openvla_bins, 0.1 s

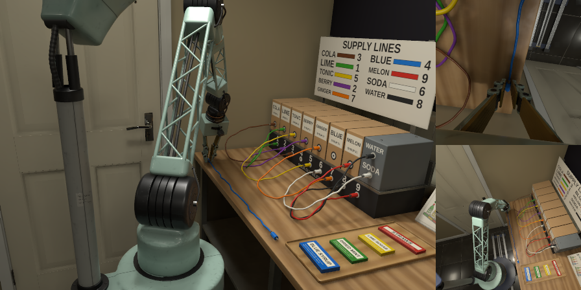R -46 61 1741, -14 79 60, -94 8 -32, 15. Base. Camera 638, 2 -95 -32

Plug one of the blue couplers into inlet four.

128 124 127 128 128 128 0 128 128 128
